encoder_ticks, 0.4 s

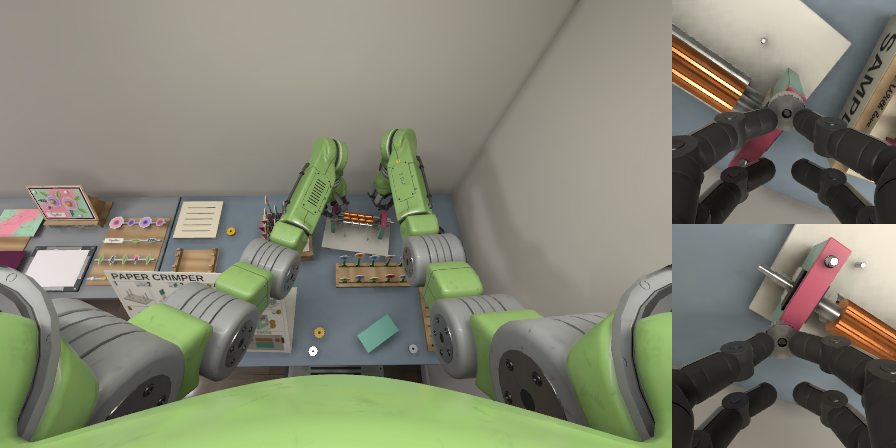R joints -5 20 24 49 142 115 33, 586 -156 128, -1 0 -100, -40 91 0, 8, tips 18 -13 147, 18 11 146, -18 13 147, -18 -13 147. L joints -21 25 13 58 141 117 98, 558 15 128, 1 0 -100, -43 90 -1, 9, tips 18 13 146, 18 -12 145, -18 -13 147, -18 13 146. Torso joints 845. Base. Head 0 62. Camera 96 0 893, 47 0 -88, 0 -100 0
1994,2281,2316,2609,3661,3354,2422,8,18,-13,147,18,11,146,-18,13,147,-18,-13,147,1810,2329,2196,2704,3654,3374,3160,9,18,13,146,18,-12,145,-18,-13,147,-18,13,146,845,0,0,2048,2048,2753

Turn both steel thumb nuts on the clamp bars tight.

2014,2297,2261,2655,3662,3360,2994,16,19,-13,147,18,19,150,-18,13,147,-18,-13,147,1789,2334,2223,2647,3666,3346,2590,10,18,13,146,18,-14,147,-18,-13,147,-18,13,146,844,0,0,2048,2048,2753
